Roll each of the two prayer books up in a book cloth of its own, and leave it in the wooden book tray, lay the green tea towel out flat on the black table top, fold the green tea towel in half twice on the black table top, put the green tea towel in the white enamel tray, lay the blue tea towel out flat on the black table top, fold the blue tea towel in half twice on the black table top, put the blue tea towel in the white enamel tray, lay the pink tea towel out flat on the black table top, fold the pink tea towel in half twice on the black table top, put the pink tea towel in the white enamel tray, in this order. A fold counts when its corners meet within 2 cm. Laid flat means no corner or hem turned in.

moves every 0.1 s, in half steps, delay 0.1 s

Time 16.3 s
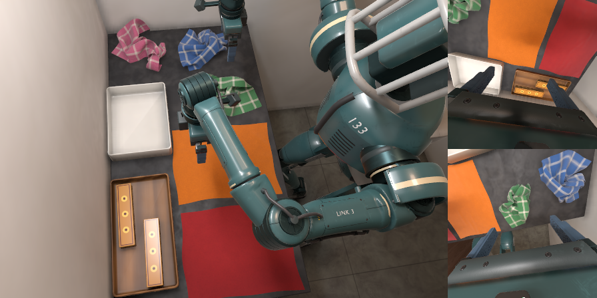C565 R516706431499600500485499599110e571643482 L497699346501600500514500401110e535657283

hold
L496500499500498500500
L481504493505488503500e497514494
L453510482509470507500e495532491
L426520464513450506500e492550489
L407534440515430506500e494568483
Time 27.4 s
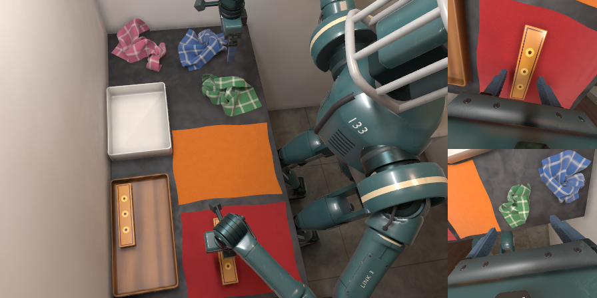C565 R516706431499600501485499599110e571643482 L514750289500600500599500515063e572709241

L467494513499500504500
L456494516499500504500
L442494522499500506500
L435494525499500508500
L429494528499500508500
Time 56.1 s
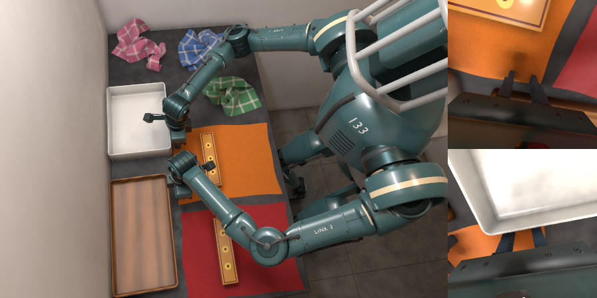C565 R476764377495600499485500599030e524708437 L483765334495600500514500401032e538702280

R500508500502500500492 L501506504500500500490
R500508498 L500508502
R500508500502500500495 L498508502500500498495
R500508500
R500508500500500500494 L500508502498498500495
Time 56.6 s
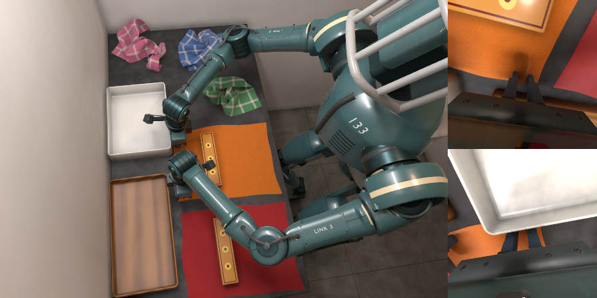C565 R476764376495600499485500599018e524708436 L483765335495600500514501401018e538702281

L500506502
R500508500502500500494 L500508502500500500493
R502508498502500500494 L499508504500500500494
hold
L500508500500500498495
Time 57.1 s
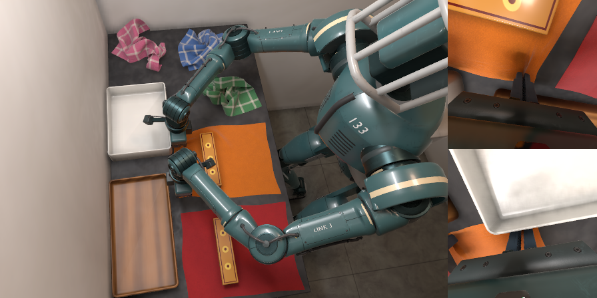C565 R476764375494600499484500599007e524709435 L483765336494600499515500401004e538702282

hold
R500508500
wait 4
L500506500
R502506500500502500500
R502504500 L502502500498500500500
R502500500 L502500500
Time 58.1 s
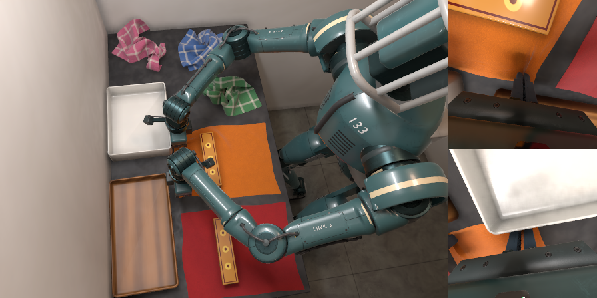C565 R477764375494600499485500599007e524709435 L483765336495600499515500401002e538702282

R504494501 L502494500500500502500
R504488501498500502500 L504488499501500504500
R506480501499500504500 L506480501499500506500
R510476501499500506500 L510476503499500506500
R510474503499500510500 L512474502499500508500
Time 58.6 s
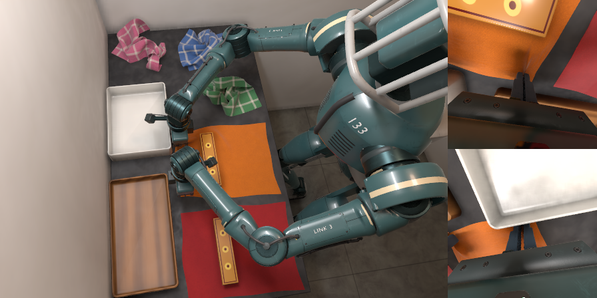C565 R478760375492600499485500599007e525708438 L485762336491600499515500401002e538700279

R512474502497500510500 L512472500497500510500
R514474502497500510500 L512472502497500510500
R514476502499500510500 L514476502499500510500
R516478502499500510500 L516480502499500510500
R518480502497500510500 L519480503497500510500
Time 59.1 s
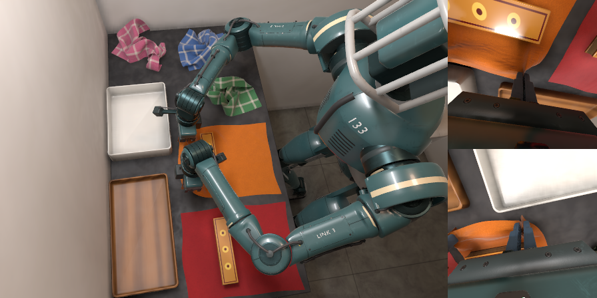C565 R482753376481598497485500599007e526707443 L489755337481598497515500401002e539698274

R523482503497500510500 L521480503498500512500
R525482505498500512500 L523480505498500512500
R527482504498500514500 L525482503498500514500
R527484502498500514500 L527484504498500514500
R527488502498500514500 L527488504498500514500
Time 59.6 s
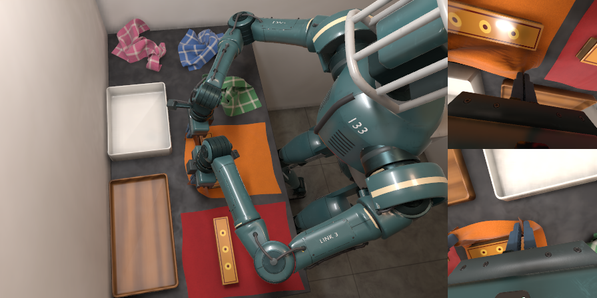C565 R488749377470595495485500599007e529707450 L495750338470595495515500401002e540696270

R525494503498500514500 L525494505498500514500
R525498505498500512495 L525498503498500514500
R525500505498500512500 L525500503498500514500
R525502503498500514500 L525502505498500514500
R525504503498500514500e512502514 L525504505498500514500
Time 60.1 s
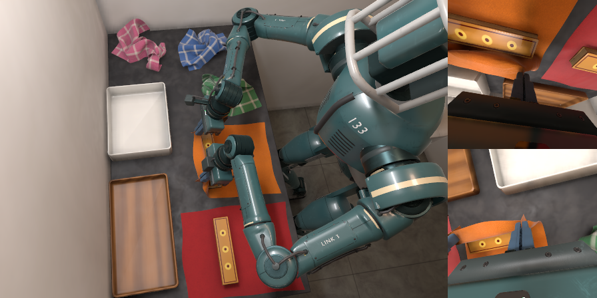C565 R495747378458590494485500599002e533708454 L502749339457590494514500401002e541697268

R525504503498500516500 L523504505498500514500
R523504505498500516500 L523504503498500514500
R523506503498500514500 L523506503496500515500
R518506502498500512500 L521506503498500514500
R519508503498500512500 L517508504498500514500
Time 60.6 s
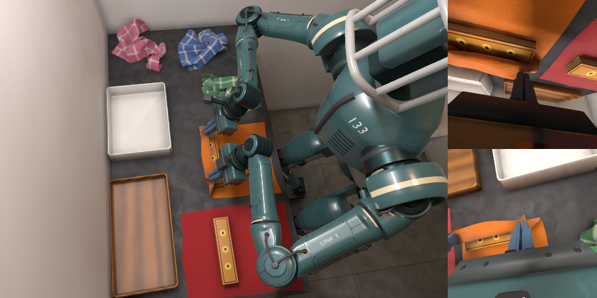C565 R501748379445583492485500599002e537710458 L508750339445583491515499401002e542700269

R519510504498500514500 L517510504498500512500e497504508
R516514502498500514500 L517512504498500512500e493498511
R514516502498500512500 L516514502498500514500e494498513
R514518502498500512500 L514518502498500514500e494500513
R514516502498500512500 L513518504499500510500e494500515
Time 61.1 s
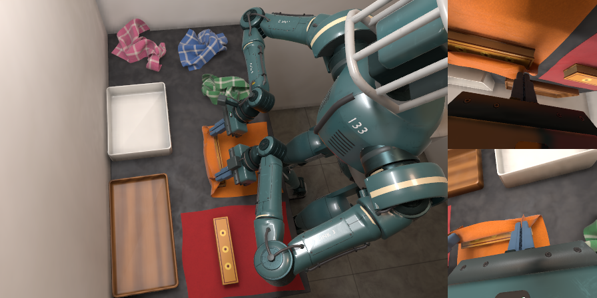C565 R505752379435575490485500599002e541714460 L512753340435575490515500401002e541700272

R512514500499500508500 L510514503499500508500e494496513
R508510501499500506500 L508510501499500506500e493494511
Le495494509
R502502500
L500500500500500500500
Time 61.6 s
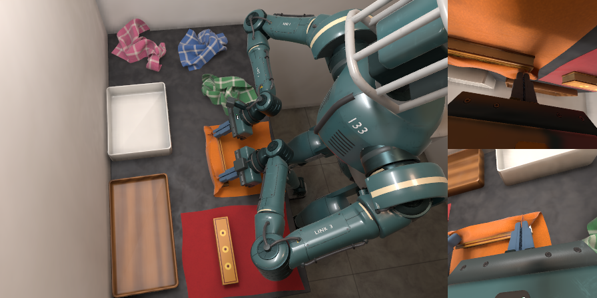C565 R508754380430571489486501599002e543716460 L514756341430571489515500401002e539699274

hold
R500502500500500500510 L500500500500500500510
R500500502500500500506 L500500500500500500506
R501500504500500500508 L500498498500500502510e494486503
L501498496e492480503
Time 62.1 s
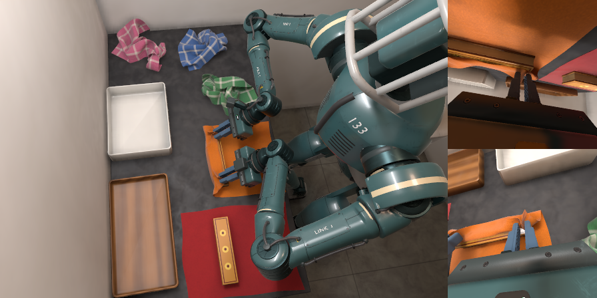C565 R508755380430571490486500599008e543716461 L514756340430570489515500401009e539698275

R501498504502498500514 L502498498500500500513e494484503
R501498504 L502498498e494482503
R501498504500500500503 L504500497500500500503e493480505
R503500504 L506498499e493482505
R506498503500500500503 L508498501500500500503e493484507
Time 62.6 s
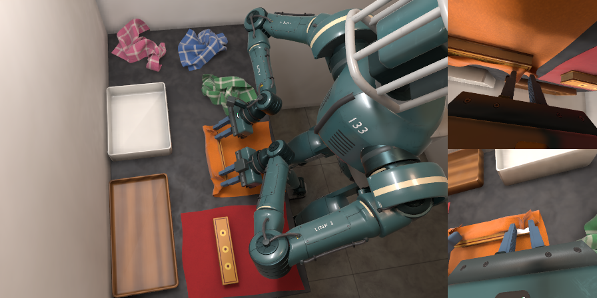C565 R508754381430571490485500599025e544715461 L515756340430570489515500401025e537693276

R510496503 L510496501500500498500e495486505
R513496504 L512496500e495486505
R513496504500500498500 L512496500502500498500e497488505
R513496504501500496503 L512496500502500498503
R512492502501500496500 L512494500501500496500
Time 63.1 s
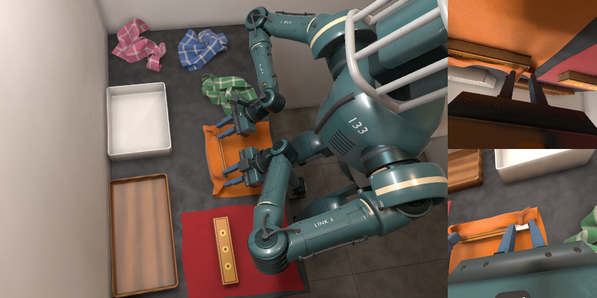C565 R511753382431572490485500599031e544715462 L518754340431571490515500401031e536690277

R510490501501500494500 L512490500501500492500
R510486503501500490500 L512486500500500488500
R510484503502500486500 L510484501502500486500
R510482503503500481500 L510482501502500484500
R510480503504500481503 L510480501502500482503
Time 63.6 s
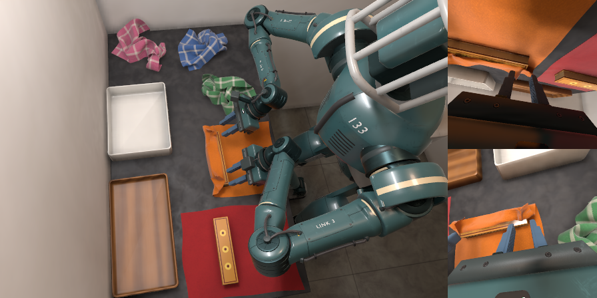C565 R514749383440579491485500599031e542713462 L522751340439579491515500401031e536687275

R510480503503500481500 L510480503503500481500
R510480503504500481500 L510482501504500481500
R508482501503502481500 L510484499503500481500
R506484501502502484500e485486494 L508484501502500484500
R504488501502500488500e488486498 L506488501500500488500
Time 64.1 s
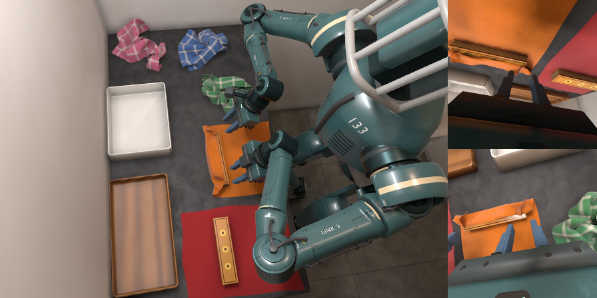C565 R517745383453588493485499599034e538709460 L524746340453588493515500401034e537683271

R504492501501500490500 L504490501501500490500
hold
R502498500
hold
hold
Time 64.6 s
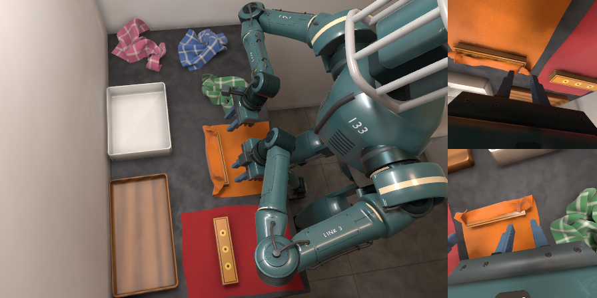C565 R518743383458591494485500599034e538708460 L525744340458590493515500401034e538682270

R496500501501500496500 L496500501501500496500
R492502499503500490500 L492500501503500490500
R488502498502500486500 L488502502502500486500
R486502498502500482500 L488502502502500482500
R486502498503500479500 L486502502503500479500
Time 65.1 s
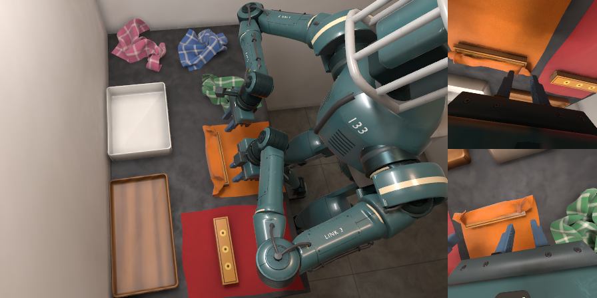C565 R515743383468595495485500599034e536707459 L523745341467594495515500401034e538682269

R486502498503500479500 L484502502503500479500
R484502498503500477500 L482504502505500477500
R482502498505500475500 L482502502505500475500
R481502496505500475500 L482502502504500473500
R483502496503500475500 L484504502504500473500
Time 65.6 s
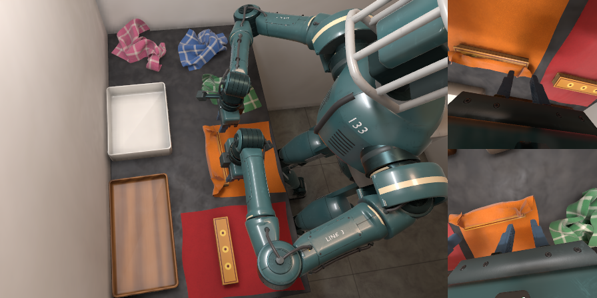C565 R511744382489599499485500599034e532706454 L518745341489599499515501401034e539683268

R484502498503500475500e482482484 L484504502503500475500
R486504498505500475500e478474485 L486504502503502475500
R486504498505500477500e479480483 L488504500503502477500
R488504498503500477500e483486482 L488504500503500477500
R490504499503500477500e483482482 L490502499503500477500
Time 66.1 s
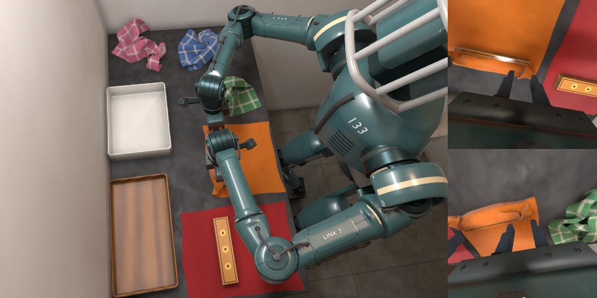C565 R507745381513599502485500599034e527702449 L514746342512599502515500401034e537685272

R490504501505500477500e483484480 L492504499503500475500
R492504499505500475500e483486476 L492506497505500475500
R492506499505500475500e483482476 L492506499505500475500
R492506499505500475500e482480474 L492506499502500473500
R492506499505500475500e482480470 L494508499502500473500
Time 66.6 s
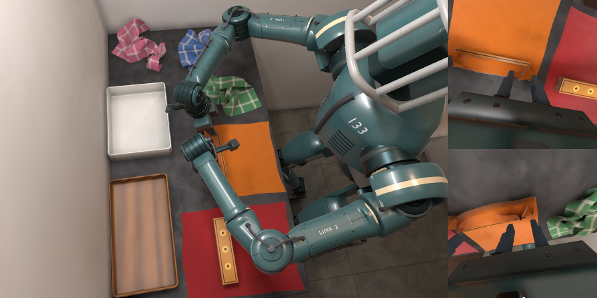C565 R505746381535593506485500599034e522697443 L512747342536593506515500401034e536689277

R492506499503500475500e484482472 L494508497503500475500
R492508499503500477497e486484472 L494508497503500477497
R494508501503500479500e488490471 L494508499503500479497
R496508501504500483500e491492475 L496508501502500484500
R496508501503500490500e493498481 L498510500500500488500
